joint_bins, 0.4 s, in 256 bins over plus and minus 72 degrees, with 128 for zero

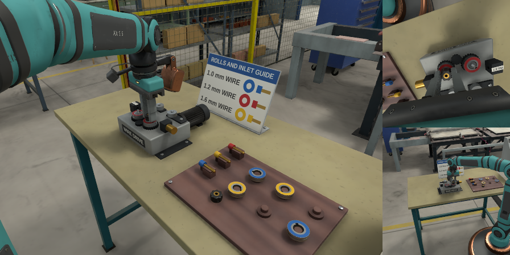R joints -47 -5 107 0 77 41, 428 397 85, 0 0 -100, -11 99 0, 25. Camera 174 -250 443, 45 73 -51, 85 -53 -2

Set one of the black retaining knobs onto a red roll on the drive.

128 128 128 128 128 213 0
